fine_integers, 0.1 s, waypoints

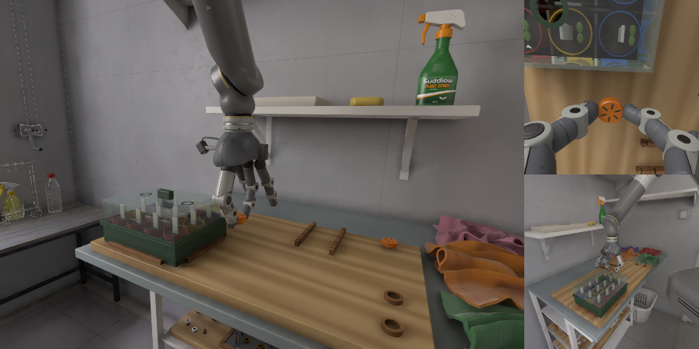R 513 241 101, 3 1 -100, 79 61 3, 26, tips 0 -27 176, 30 107 170, 0 22 178, -30 107 170. Base. Camera 326 -269 294, 42 89 -19, 91 -42 3
51325,24106,10137,13756,28014,335,2602,0,-2709,17565,3034,10695,17038,0,2223,17791,-3034,10719,17013,0,0,0

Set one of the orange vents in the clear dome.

50972,24261,15838,13775,28087,419,1170,0,-1926,17315,3034,10094,17380,0,1139,17418,-3034,9971,17464,-9,0,0
